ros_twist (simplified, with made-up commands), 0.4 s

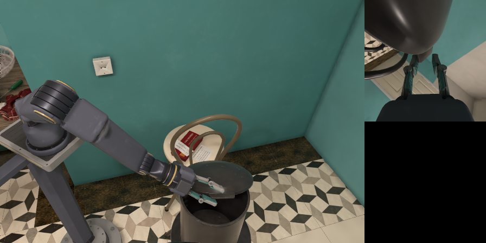R 658 108 953, 84 31 -45, 16 65 74, 33. Camera 791 -325 1652, -36 64 -68, 87 49 0

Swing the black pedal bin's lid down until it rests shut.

twist: {linear: {x: 0.038, y: -0.054, z: -0.137}, angular: {x: 0.43, y: 0.34, z: -0.43}}
gripper: {position: 0.033}
